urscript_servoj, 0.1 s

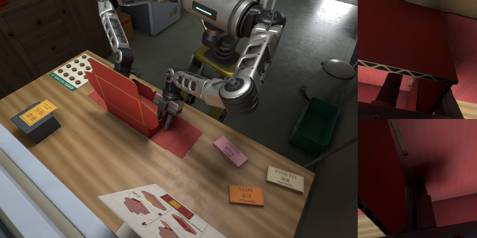R joints 83 42 -112 110 -135 57 -104, 473 -142 18, 46 9 -88, -19 98 0, 2. L joints 84 25 -116 118 45 -79 118, 397 86 20, 45 9 -89, -20 98 0, 36. Torso joints 382. Base. Camera 687 496 699, -42 -45 -79, -74 67 1
servoj([1.4427, 0.7272, -1.9533, 1.9238, -2.3568, 0.9918, -1.8179]) # right
rq_move(250) # right
servoj([1.4679, 0.4333, -2.0241, 2.0666, 0.7821, -1.3858, 2.0559]) # left
rq_move(171) # left
set_torso([0.382])
set_base([0.000, 0.000, 0.0000])

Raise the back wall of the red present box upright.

servoj([1.4228, 0.7206, -1.9640, 1.9071, -2.3670, 0.9722, -1.8210]) # right
rq_move(255) # right
servoj([1.4506, 0.4257, -2.0370, 2.0419, 0.7541, -1.3764, 2.0579]) # left
set_torso([0.381])
set_base([0.000, 0.000, 0.0001])
